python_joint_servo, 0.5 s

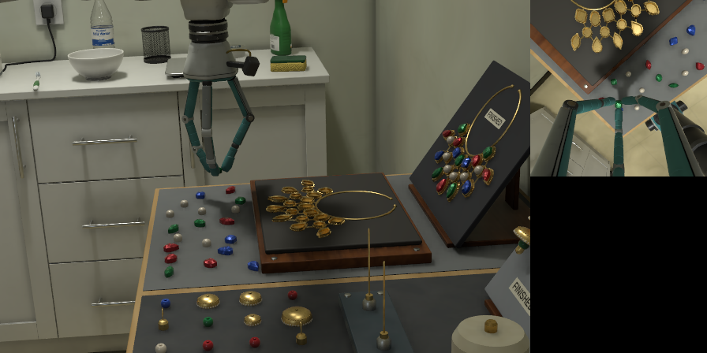R joints 103 9 -104 90 -82 77 57, 461 116 60, 0 0 -100, -92 -39 0, 14, tips 0 -14 199, 12 7 199, -12 7 199. Torso joints 292. Base. Camera 569 -1212 489, -2 95 -32, 100 1 -4
arm.servo_j([1.802, 0.151, -1.820, 1.572, -1.426, 1.351, 0.991])
arm.gripper.move(0.014)
arm.move_thumb(0.000, -0.014, 0.199)
arm.move_index(0.012, 0.007, 0.199)
arm.move_middle(-0.012, 0.007, 0.199)
torso.move(0.292)
base.move(0.000, 0.000, 0.000)

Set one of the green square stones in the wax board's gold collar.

arm.servo_j([1.763, 0.151, -1.820, 1.181, -1.393, 1.397, 0.830])
arm.gripper.move(0.011)
arm.move_thumb(0.000, -0.013, 0.199)
arm.move_index(0.010, 0.006, 0.199)
arm.move_middle(-0.010, 0.005, 0.199)
